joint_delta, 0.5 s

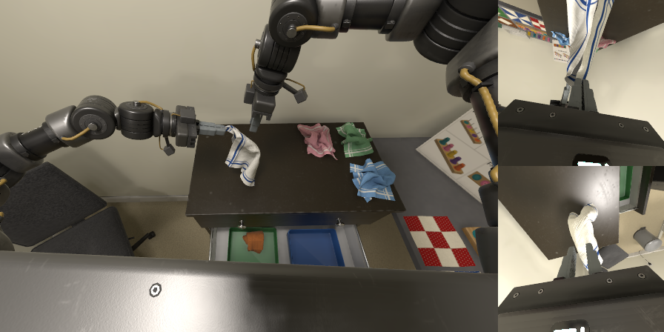R joints 106 7 -100 92 -69 17 87, 520 6 658, 0 21 -98, -100 -1 0, 20. L joints 59 53 -66 119 -31 4 70, 503 102 647, 24 -90 -37, 97 26 0, 2. Torso joints 933. Base. Camera 120 4 1053, 54 2 -84, 4 -100 0

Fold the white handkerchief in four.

R498557512543505497490510 L654477503486326570589498 B500500500
